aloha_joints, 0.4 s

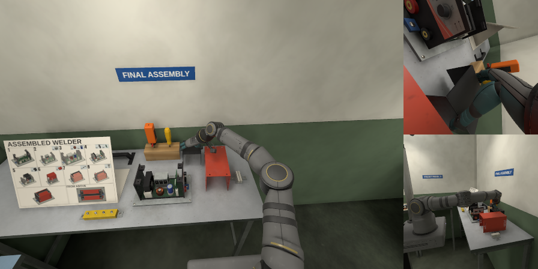R joints 27 80 80 62 -51 48 -76, 649 164 102, 42 0 -91, -1 100 0, 81, tips 13 -13 101, 18 93 101, 3 90 105. Torso joints 582. Base. Camera 26 153 715, 77 -5 -64, -7 -100 0
[0.472, 1.395, 1.392, 1.086, -0.894, 0.844, -1.318, 1.00, 0.013, -0.013, 0.101, 0.018, 0.093, 0.101, 0.003, 0.090, 0.105, 0.582, 0.000, 0.000, 0.000]

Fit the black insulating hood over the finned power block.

[0.513, 1.198, 1.346, 1.238, -0.910, 0.761, -1.002, 0.96, 0.011, -0.007, 0.103, 0.018, 0.089, 0.103, 0.003, 0.080, 0.106, 0.582, 0.000, 0.000, 0.000]
